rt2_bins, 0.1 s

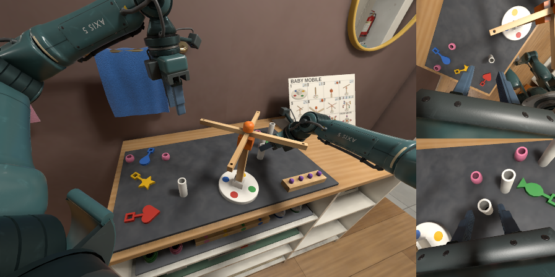R 659 68 930, 30 52 -80, 86 -51 -1, 46. L 403 293 1158, 7 -4 -100, -49 -87 0, 44. Base. Head 28 36. Camera 107 42 1326, 72 38 -58, 47 -88 0

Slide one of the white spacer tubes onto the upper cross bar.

0 131 132 122 128 128 128 148 128 128 128 128 128 128 153 128 128 128 128 128
